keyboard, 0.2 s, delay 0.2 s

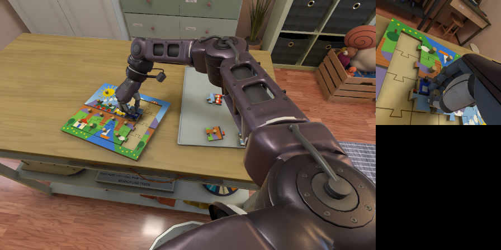R -187 489 404, 0 100 -2, -72 -2 -69, 5, tips 12 30 104, 20 46 105, 5 48 105, -9 35 50, -18 34 46. Base. Head -34 55. Camera 527, 0 82 57, 100 0 0

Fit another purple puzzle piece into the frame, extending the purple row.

> a1 f3 x5 thumb 0 -1 0
